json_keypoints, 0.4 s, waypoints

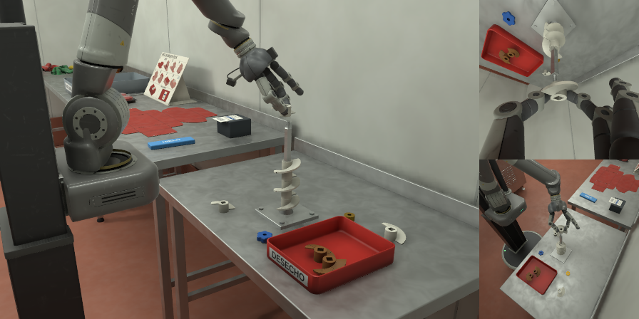R 584 45 341, 44 -38 -82, 73 68 8, 26, tips 0 -27 176, 30 100 175, 0 22 177, -30 100 175. Camera -141 -956 610, 47 82 -33, 86 -50 -1
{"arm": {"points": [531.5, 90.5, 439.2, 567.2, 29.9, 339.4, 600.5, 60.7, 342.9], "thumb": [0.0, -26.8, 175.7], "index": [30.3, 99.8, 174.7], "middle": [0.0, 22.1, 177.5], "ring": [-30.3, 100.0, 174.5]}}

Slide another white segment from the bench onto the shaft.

{"arm": {"points": [533.6, 80.8, 440.0, 574.8, 24.7, 341.1, 597.2, 45.4, 343.4], "thumb": [0.0, -11.5, 170.7], "index": [30.3, 99.5, 174.9], "middle": [0.0, 0.6, 169.1], "ring": [-30.3, 99.7, 174.7]}}
